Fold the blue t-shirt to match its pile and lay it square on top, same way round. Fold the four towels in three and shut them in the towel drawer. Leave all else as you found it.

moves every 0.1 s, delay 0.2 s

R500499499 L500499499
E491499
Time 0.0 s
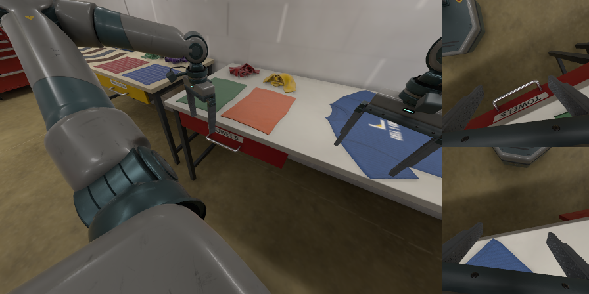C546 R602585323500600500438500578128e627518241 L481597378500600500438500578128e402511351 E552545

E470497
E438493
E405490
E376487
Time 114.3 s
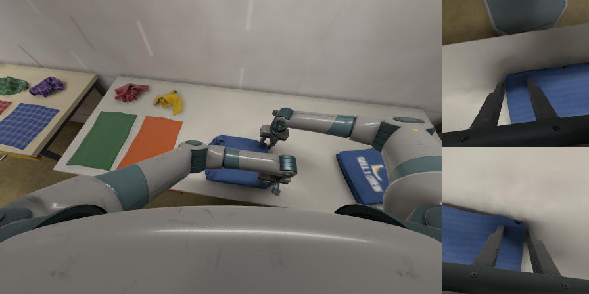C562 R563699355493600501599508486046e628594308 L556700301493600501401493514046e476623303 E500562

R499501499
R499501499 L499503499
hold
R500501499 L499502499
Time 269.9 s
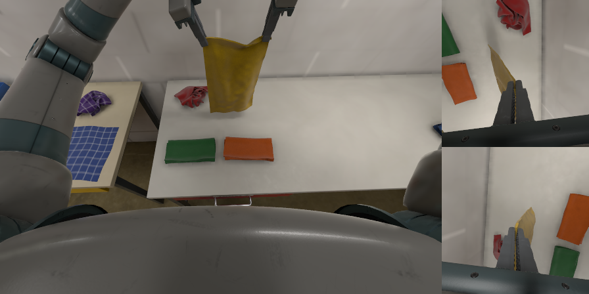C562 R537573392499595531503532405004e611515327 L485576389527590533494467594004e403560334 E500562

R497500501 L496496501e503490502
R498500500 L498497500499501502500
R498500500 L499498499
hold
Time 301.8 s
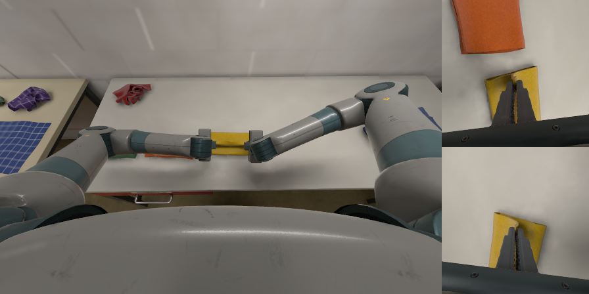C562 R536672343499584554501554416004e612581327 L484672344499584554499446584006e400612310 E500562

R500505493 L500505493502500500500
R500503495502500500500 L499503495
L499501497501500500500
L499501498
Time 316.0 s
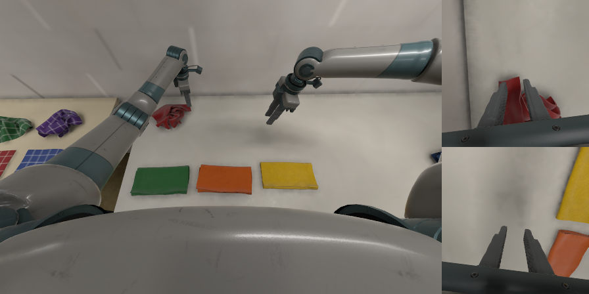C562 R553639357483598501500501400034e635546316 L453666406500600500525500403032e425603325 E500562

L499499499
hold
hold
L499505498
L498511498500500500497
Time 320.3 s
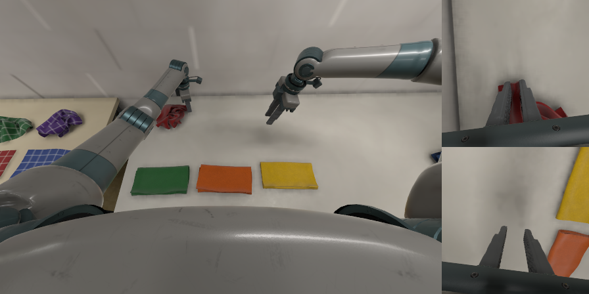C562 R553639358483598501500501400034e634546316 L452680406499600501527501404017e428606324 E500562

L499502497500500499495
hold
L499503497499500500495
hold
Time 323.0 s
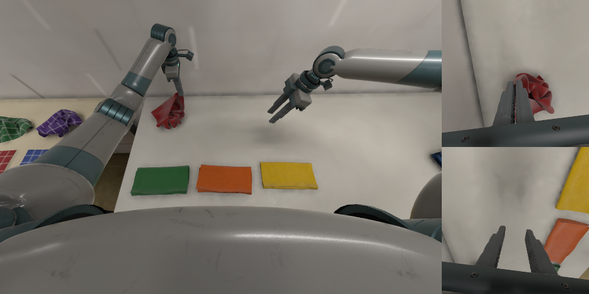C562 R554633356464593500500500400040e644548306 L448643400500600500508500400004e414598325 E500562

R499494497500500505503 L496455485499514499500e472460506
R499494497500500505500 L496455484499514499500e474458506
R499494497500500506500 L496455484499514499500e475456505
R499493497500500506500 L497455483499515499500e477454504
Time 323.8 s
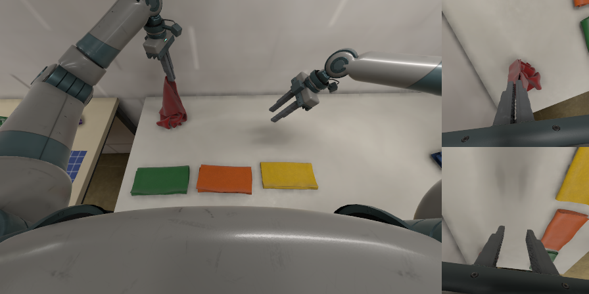C562 R554629355451587500500500400043e649550300 L446613391500600500474500403004e394571328 E500562

R499495498500500504500 L501470486499523500500e492466500
R500495498500500504500 L502472487499523499500e494468500
R499495497500500504503 L504472486499524499500e494467499
R499495497500500504500 L505472486500524499500e495467499
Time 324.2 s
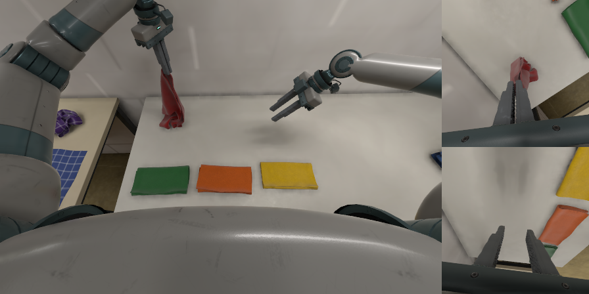C562 R554628355446584499501500400043e650551298 L446602386500600500452500412004e389559328 E500562

R499495497500500504500e501503498 L505472485500524500500e496467498
R499494498501500505500 L506472485500523500500e499467499
R499495498501500505500 L506473484500523500500e499468498
R499495498500500505500 L507474484500523500500e499469497
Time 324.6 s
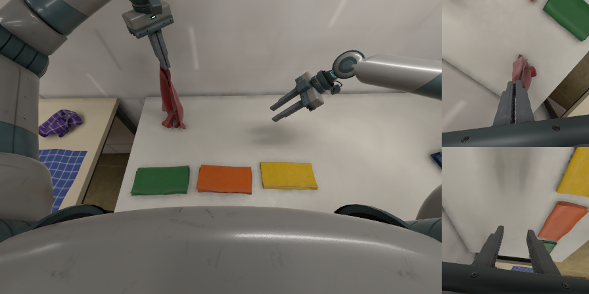C562 R554627355442582499501500400046e652552296 L448593382501600500430500429004e387548327 E500562

R499495498500500505500 L508474485500524499500e499469496
R499495497500500505500 L508476485500524499500e502468497
R498495497500500505500 L507477485500524500500e503471497
R498495498500500505500 L507478484500523500500e502478497
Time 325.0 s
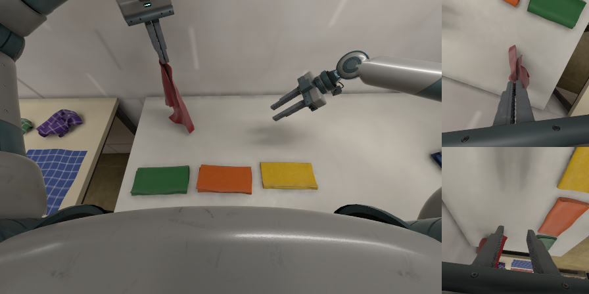C562 R554625354438578499501500400046e653553294 L451584377500600500413500451004e385536325 E500562

R498495498500500505500 L508479484500523500500e504484499
R498495498500500505500 L508480485500523500500
R497495497500500504503 L507482485499524500500e505487500
R497495497500500504500 L506484486499524500500e504490500
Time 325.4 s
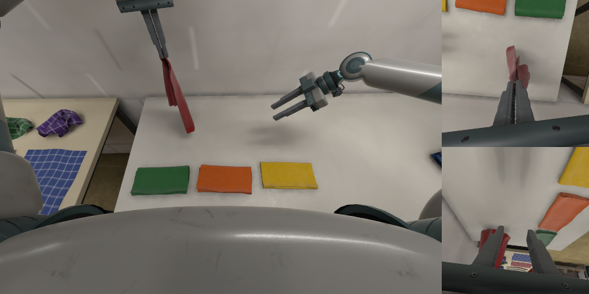C562 R554624354433574499501500400046e654554292 L454577373500600500403500476004e385528324 E500562

R497496497501500504500 L506487487500523500500e503492500
R498497498 L504491491500516499500
hold
hold
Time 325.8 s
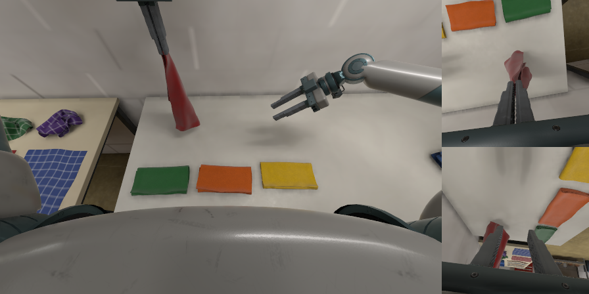C562 R553622354430571499501500400049e655555291 L456572368500600499400500503004e386524324 E500562

R499499499
hold
hold
hold
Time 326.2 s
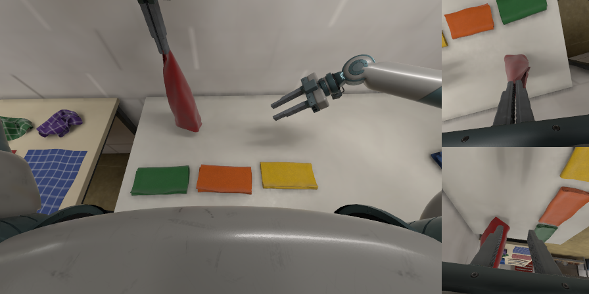C562 R553622354429570500501500400049e655555290 L457571368501600499401501511004e386524324 E500562

hold
hold
hold
hold
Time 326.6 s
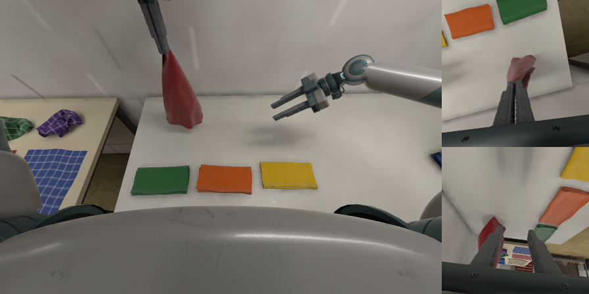C562 R553622353429570500501500400049e655555290 L457571367501600499401501510004e386524324 E500562

R499498498500500501500 L501496495500508500500e502493499
R498497498500500503500 L503493491501516500500e502486497
R498496498500500504500 L505489488501522500500e502486497
R498495498500500504500 L506488487501523500500
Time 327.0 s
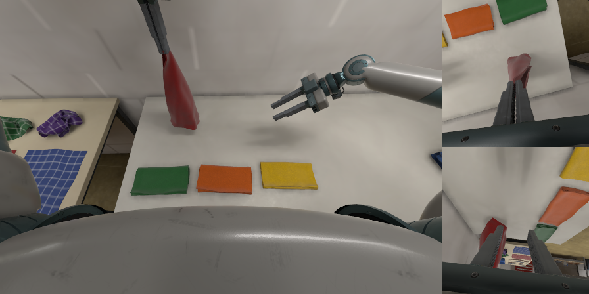C562 R553622353429570500501500400049e655555290 L457571367501600499401501512004e386523323 E500562

R497495498500500504500 L506489487500523500500
R497496498500500503500 L506490488500523500500
R497496498500500504500 L506491488500524500500e504493500
R497496497500500504500 L506491488500524500500e504485497
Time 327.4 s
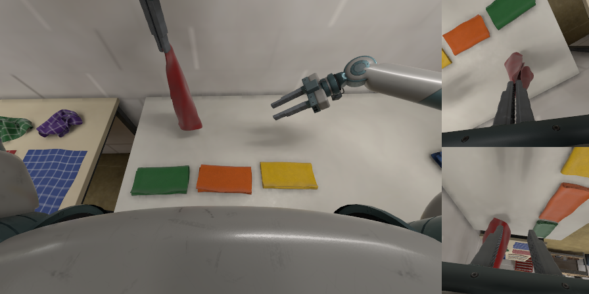C562 R552621353425567499501500400049e655556289 L459567364501600500407501537004e387519323 E500562

R497496497500500504500 L506490487500524500500e504486497
R497496497500500504503 L506491487500523500500e504493500
R497496497500500504500 L506492488500523499500e504499502
R496496498500500504500 L506493489500523499500
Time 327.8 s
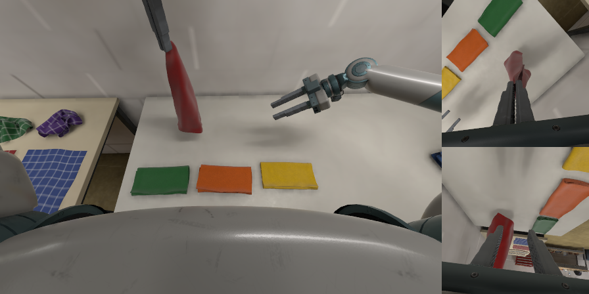C562 R552620353422563499501500400049e656557288 L462564360500600500421500561004e388515321 E500562

R496496498500500503500 L505494490500524500500
R496495498500500503500 L505494490500524500500
R497495497500500504500 L505495491500524500500e505495501
R497496497500500504500 L505496491500523500500e503490498
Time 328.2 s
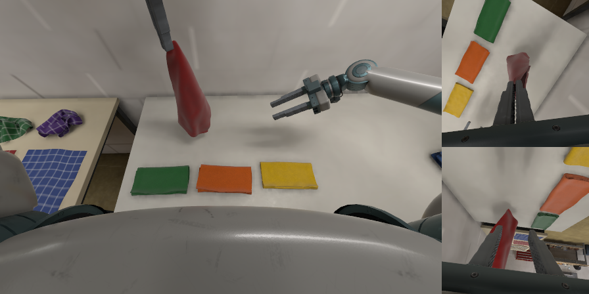C562 R551619352420560499501500400052e656558287 L464562357501600500440501580004e389515322 E500562

R497496497500500504500 L504497492500523500500e503491498
R496496498501500503500 L504497492500523500500e503498501
R496496498501500503500 L503497493500524499500e504502503
R496496498500500504500 L503497494500524499500
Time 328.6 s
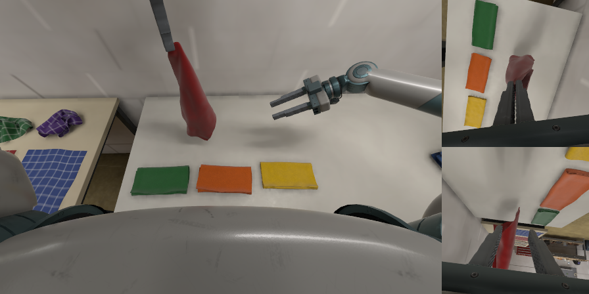C562 R550618352417556499501500400052e656560287 L466561354500600500464500593004e389512322 E500562

R496496497500500504500 L503498494500523500500
R497496497500500504500 L503498494500523500500
R497496497 L503498494500522500500e504497501
R497496498500500503500 L502498494500521500500e502492498
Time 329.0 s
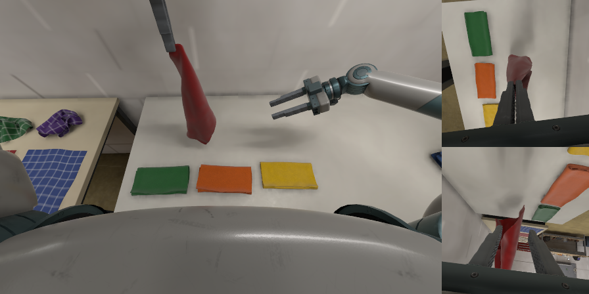C562 R549617351415553499501500400052e657561286 L468560353501600499491501600004e390513322 E500562

R496496498500500503500 L502498495500520500500e500492497
R496497498500500503503 L501498495501519499500
R496497498500500503500 L502499496500518499500
R497497498 L501498496500517499500
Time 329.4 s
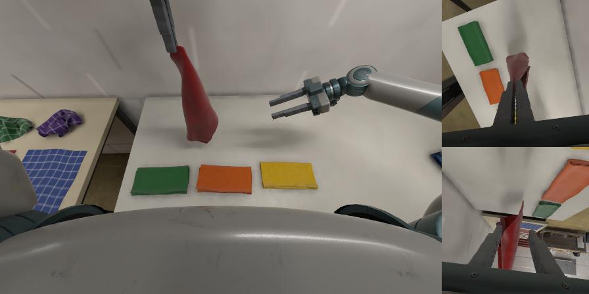C562 R548616351413549499501500400052e657562285 L469560351500600499516501599004e391511322 E500562

R497497498500500502500 L501499497500516500500
R497497498500500502500 L501498497500515500500
R497497497500500502500 L501499497500514500500
R498497497500500502500 L501498497500513500500
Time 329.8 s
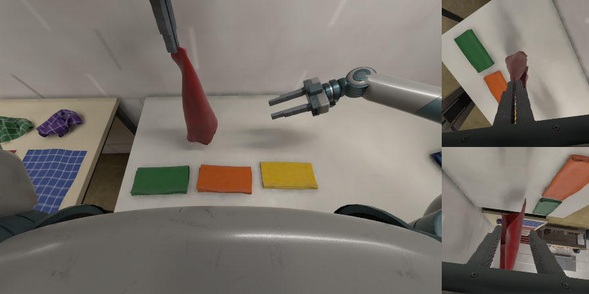C562 R548615351412547499501500400055e657562285 L470559350501600499536500593004e391512322 E500562

R498497498501500502500 L500499497501512500500
L500499497501511500500
R498498498500500502500 L500499497500509500500e501498500
R497498498 L500499498500508500500e501494498
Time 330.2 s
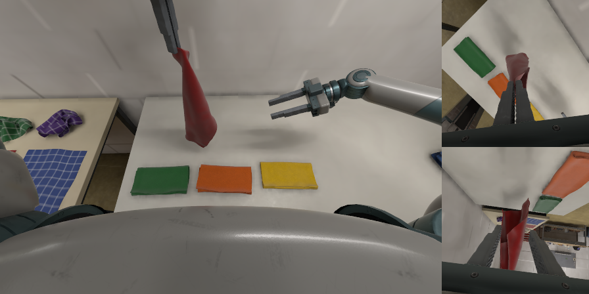C562 R547615350411545499501500400055e657563285 L470559350500600499550500587004e392513323 E500562

L500499498500507500500e501491497
L500499498500507500500
L499499498500506499500e500495498
R498498498500500501500 L499499498500504499500
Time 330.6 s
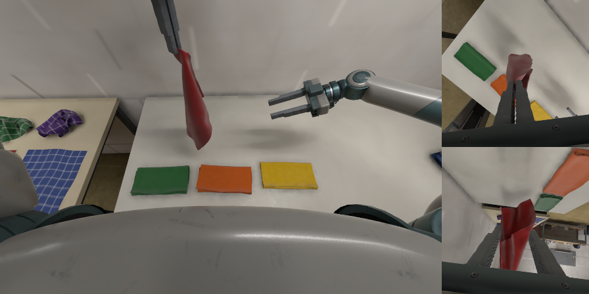C562 R547614350410543499501500400055e657564284 L471559349500600500558500581004e392511323 E500562

hold
L499499498500502500500
L499499499
hold
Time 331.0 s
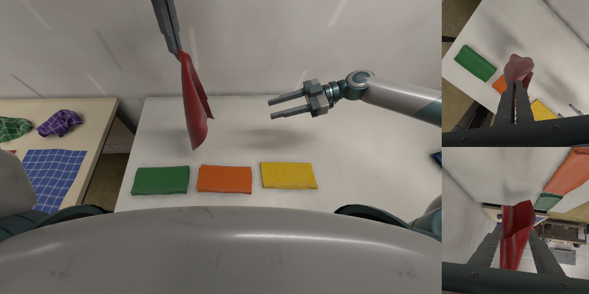C562 R546614350409542499501499400055e657564284 L471559349501600499563500578004e392510322 E500562

hold
R499499499
hold
hold
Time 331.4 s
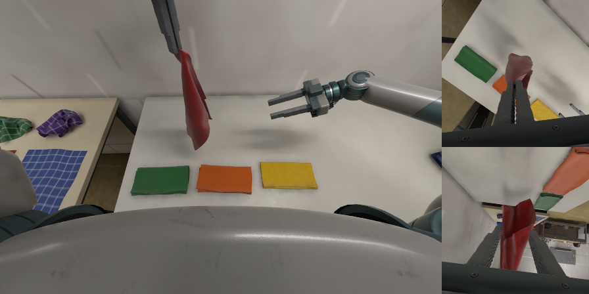C562 R546614350409542499501500400055e657564284 L471559349501600499563500577004e392510322 E500562

R499499499
hold
L498500498
R498499499
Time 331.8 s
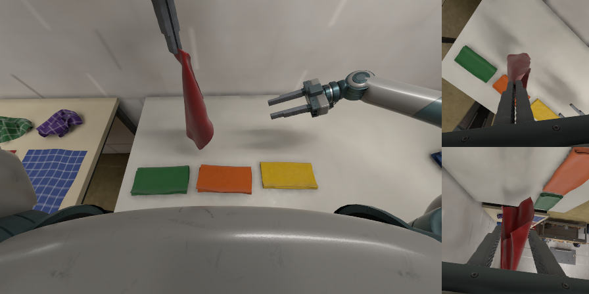C562 R547614350409542499501500400055e657564284 L471559349501600499563500577004e392510322 E500562

hold
hold
hold
hold
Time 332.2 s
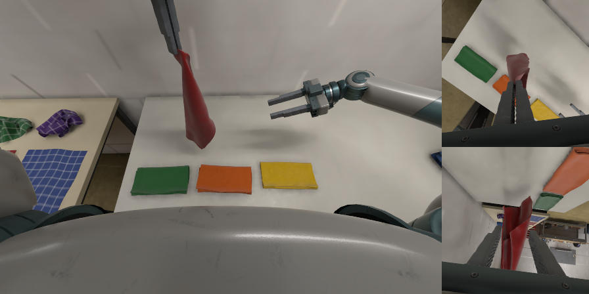C562 R546614350409542499501500400055e657564284 L471560349501600499563500577004e392510322 E500562

hold
hold
hold
hold
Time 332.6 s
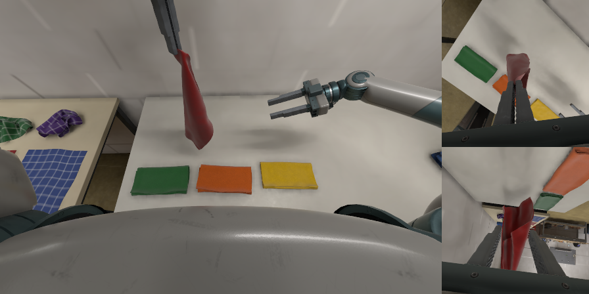C562 R546614350409542499501500400055e657564284 L471560349501600499563500577004e392510322 E500562

hold
hold
hold
hold
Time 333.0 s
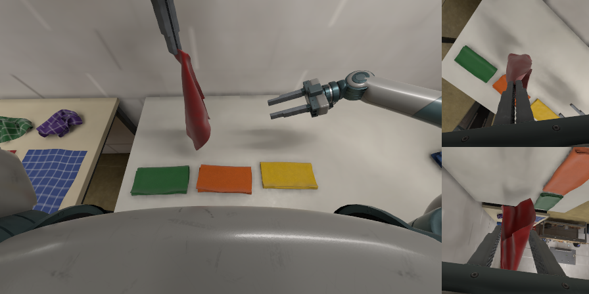C562 R546614350409542499501500400055e657564284 L471560349501600499563500577004e392510322 E500562

hold
hold
hold
hold
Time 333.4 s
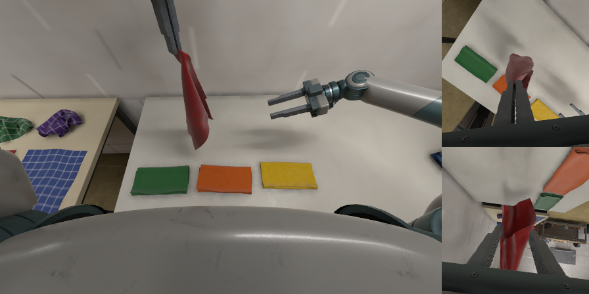C562 R546614350409542499501500400055e657564284 L471560349501600499563500577004e392510322 E500562

hold
hold
hold
hold
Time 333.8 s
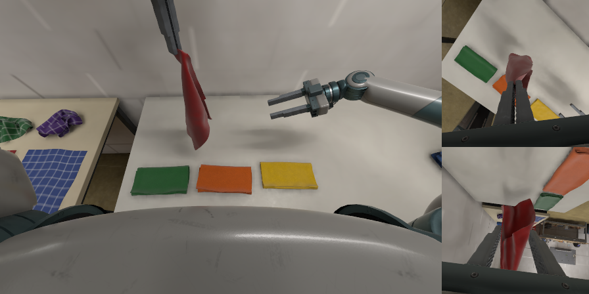C562 R546614350409542499501500400055e657564284 L471560349501600499563500577004e392510322 E500562

hold
hold
hold
hold
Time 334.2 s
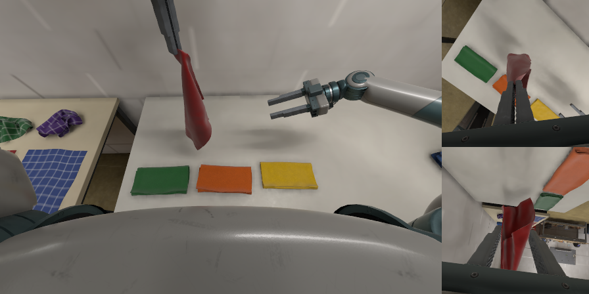C562 R546614350409542499501500400055e657564284 L471560349501600499563500577004e392510322 E500562

hold
hold
hold
hold
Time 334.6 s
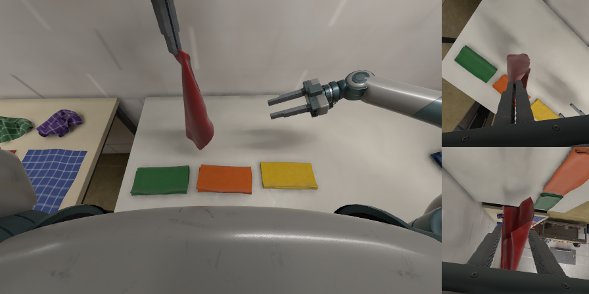C562 R546614350409542499501500400055e657564284 L471560349501600499563500577004e392510322 E500562

hold
hold
hold
hold
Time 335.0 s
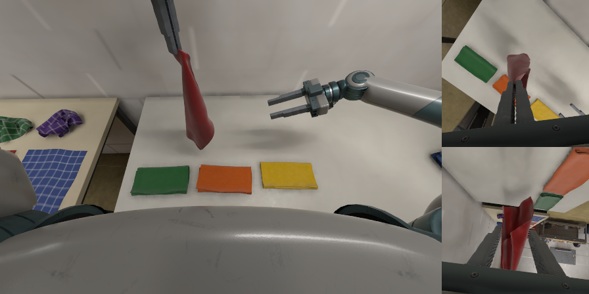C562 R546614350409542499501500400055e657564284 L471560349501600499563500577004e392510322 E500562

hold
hold
hold
hold
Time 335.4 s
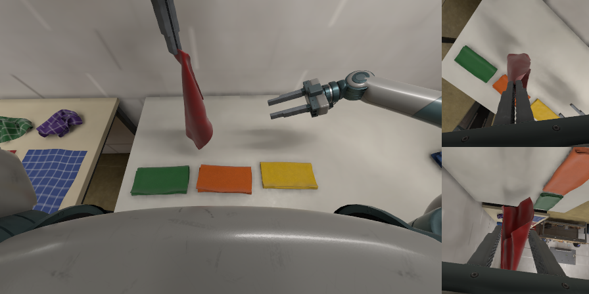C562 R546614350409542499501500400055e657564284 L471560349501600499563500577004e392510322 E500562

hold
hold
hold
hold
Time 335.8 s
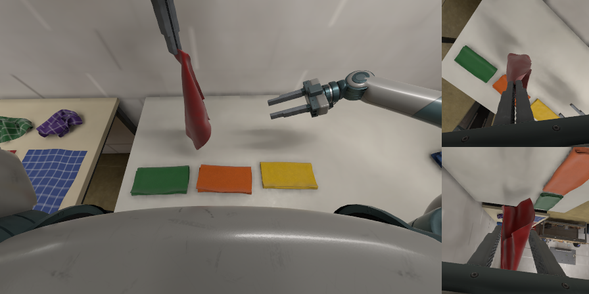C562 R546614350409542499501500400055e657564284 L471560349501600499563500577004e392510322 E500562

hold
hold
hold
hold
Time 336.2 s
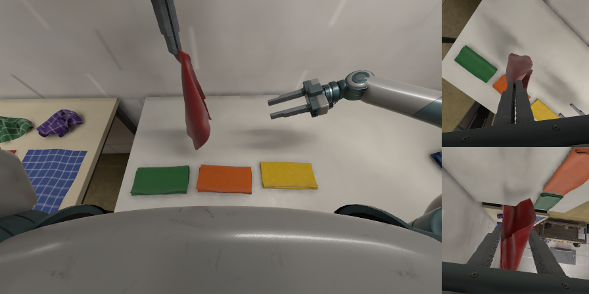C562 R546614350409542499501500400055e657564284 L471560349501600499563500577004e392510322 E500562

hold
hold
hold
hold
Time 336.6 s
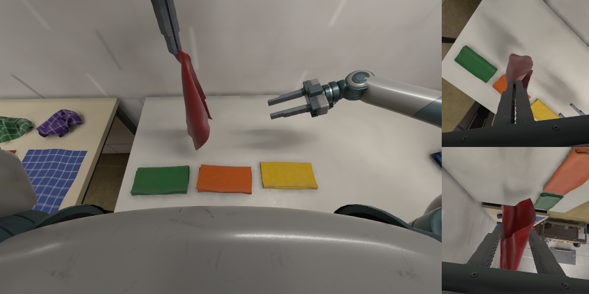C562 R546614350409542499501500400055e657564284 L471560349501600499563500577004e392510322 E500562

hold
hold
hold
hold
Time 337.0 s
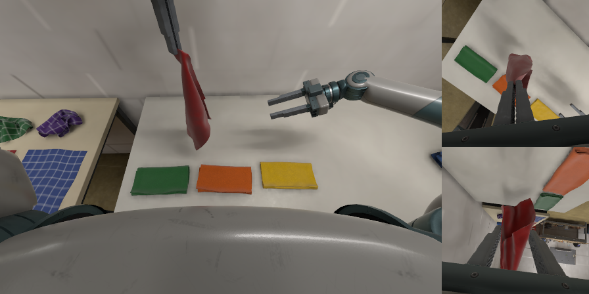C562 R546614350409542499501500400055e657564284 L471560349501600499563500577004e392510322 E500562

hold
hold
hold
hold
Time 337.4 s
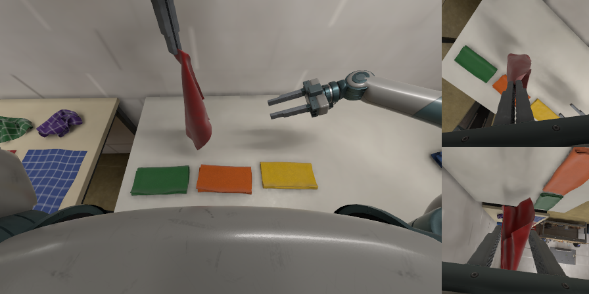C562 R546614350409542499501500400055e657564284 L471560349501600499563500577004e392510322 E500562

hold
hold
hold
hold
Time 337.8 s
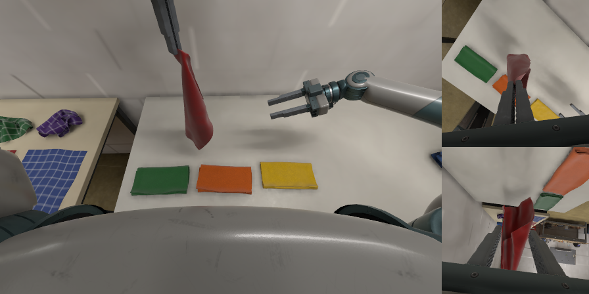C562 R546614350409542499501500400055e657564284 L471560349501600499563500577004e392510322 E500562

hold
hold
hold
hold
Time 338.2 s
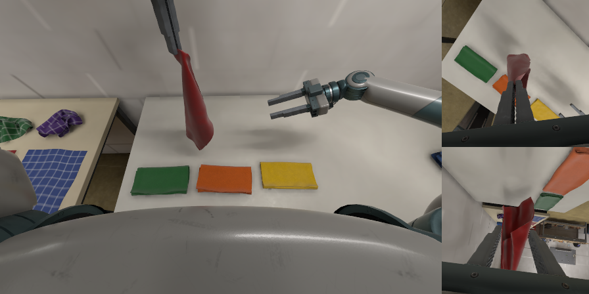C562 R546614350409542499501500400055e657564284 L471560349501600499563500577004e392510322 E500562

hold
R497498500
R495498500501499500497
R490497501501499501500
R486497501501498502497 L498499499
R480496502500498502500
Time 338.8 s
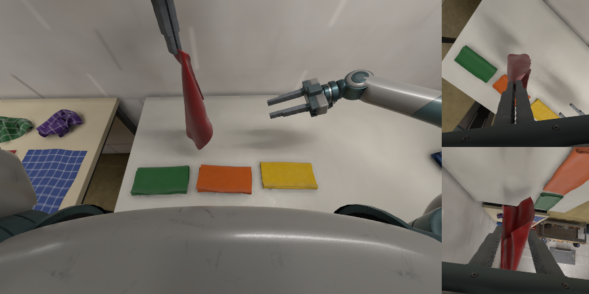C562 R545614350409542499501500400052e657564285 L471560349501600499563500577004e392510322 E500562

R475495503500497503495
R470494504500497504500e485508524
R465494505500496505495
R461493506501495505500e479517528
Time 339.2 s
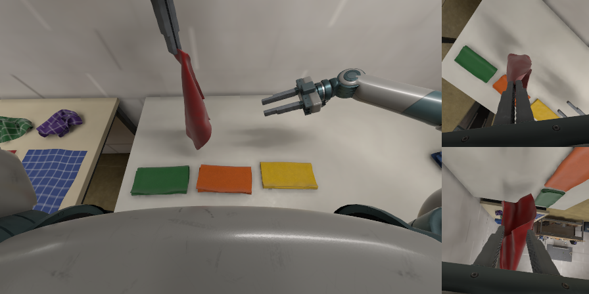C562 R539613351408539496504500400044e654566289 L471560349501600499563500577004e392510322 E500562

R458493506501495505495e476521529
R457493506501495505500e474524528
R458493506500495505496e472527526
R458492506500495506500e471525526
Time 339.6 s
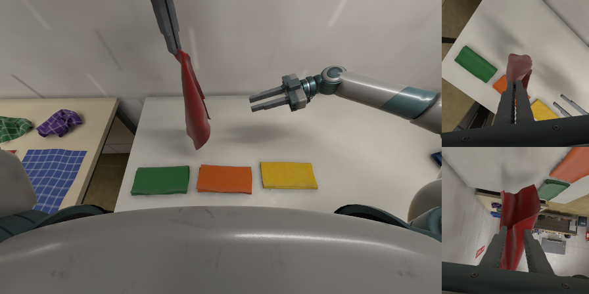C562 R526611353406534491510501401034e648570297 L471559349501600499563500577004e392510322 E500562

R458492506500495506495e470522526
R460492506501496505500e470522524
R462492506501496505497e469523522
R466494505501496504500e471521519
